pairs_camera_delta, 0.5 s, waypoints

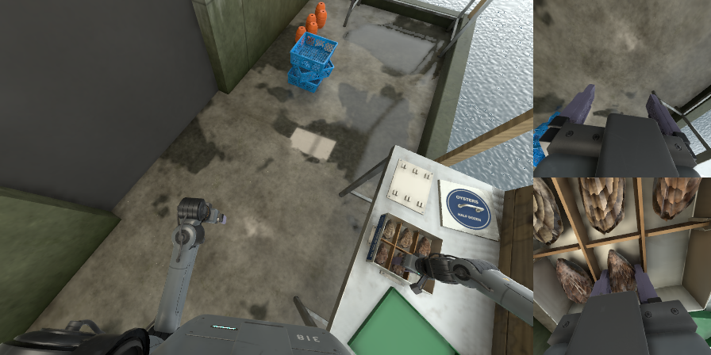R 572 373 762, 0 37 93, 87 46 -18, 44. L -230 176 748, 0 37 93, 100 9 -4, 94. Base. Camera 870, 0 -37 -93

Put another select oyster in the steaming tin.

R: position x=+0 y=+0 z=+1 rotation rx=+0.0 ry=+0.1 rz=+0.0 grip=+15 | L: position x=+0 y=+0 z=+0 | base forward=+0 left=+0 turn_left=+0.0
